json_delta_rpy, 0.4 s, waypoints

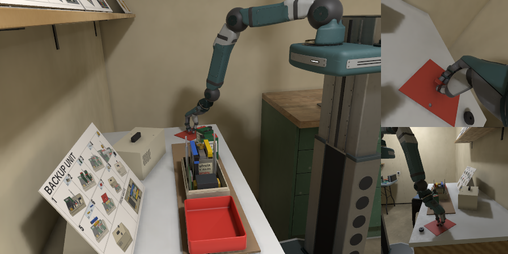R 461 -441 19, 10 5 -99, 53 -85 1, 10, tips 16 33 124, 21 58 126, 5 57 125. Camera 785 1007 587, -20 -92 -35, -97 23 -5

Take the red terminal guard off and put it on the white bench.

{"arm": {"position": {"x": -0.2, "y": 0.3, "z": -0.7}, "rotation": {"roll": 0.0, "pitch": 0.1, "yaw": -0.1}, "grip": 0.28, "thumb": {"thumb_x": 0.0, "thumb_y": -7.4, "thumb_z": 0.0}, "index": {"index_x": 0.0, "index_y": 10.4, "index_z": -0.1}, "middle": {"middle_x": 0.0, "middle_y": 10.3, "middle_z": 0.0}}}
